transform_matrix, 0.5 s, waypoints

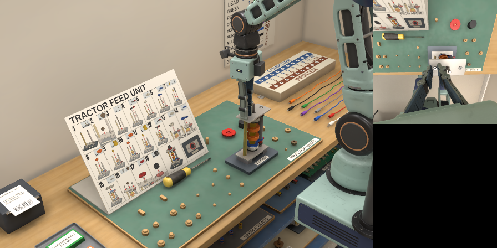R 420 -42 1010, -2 0 -100, 25 -97 -1, 16. Base. Camera -379 981 1748, 62 -60 -52, -71 -70 -4
matrix: 0.967 0.253 -0.021 0.420 0.253 -0.967 0.000 -0.042 -0.021 -0.005 -1.000 1.010; gripper: 0.016
base: 0.000 0.000 0.000

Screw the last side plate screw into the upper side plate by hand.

matrix: 0.340 0.940 -0.009 0.420 0.940 -0.340 -0.007 -0.043 -0.010 -0.006 -1.000 1.010
